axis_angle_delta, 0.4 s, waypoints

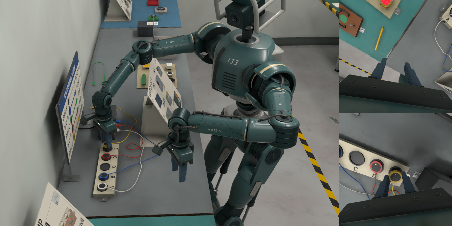R 590 -116 906, 0 1 -100, 24 -97 -1, 32. L 460 313 1045, 1 0 -100, -1 -100 0, 48. Base. Camera 895 1214 1951, -34 -76 -56, -91 41 0

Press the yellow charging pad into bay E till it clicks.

right position: 0.0 0.0 -0.5; rotation: 0.07 -1.00 -0.01 0.1; gripper: 0.0
left position: 0.0 0.0 0.0; rotation: -0.23 0.75 -0.62 0.1
base: 0.0 0.0 0.0
